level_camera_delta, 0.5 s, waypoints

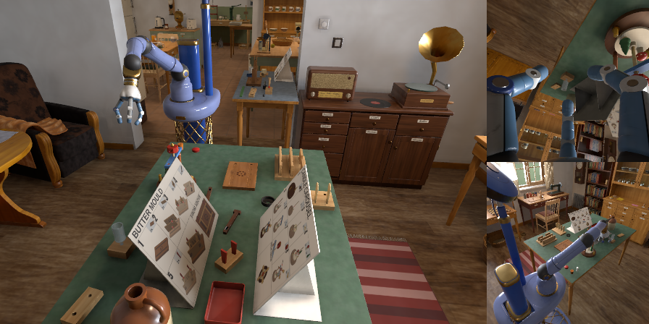R -489 496 1232, -5 87 -50, 99 -1 -13, 59, tips 0 -38 147, 33 19 147, -32 19 146. Base. Camera 801, 1 49 87, 100 -1 0

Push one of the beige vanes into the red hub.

R501500499500500500499i500500500m500500500 B506576502
